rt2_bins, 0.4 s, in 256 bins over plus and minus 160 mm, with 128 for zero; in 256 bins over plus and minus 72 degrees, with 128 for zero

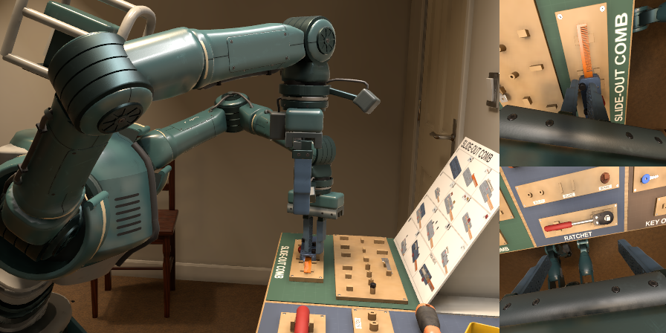R 414 -202 251, 0 0 -100, 0 -100 0, 110. L 452 227 41, 0 0 -100, -91 41 0, 15. Base. Camera 403 -1007 432, -7 98 -18, 100 8 2

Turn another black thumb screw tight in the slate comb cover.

0 128 128 128 128 128 128 0 128 128 129 128 128 107 254 128 128 128
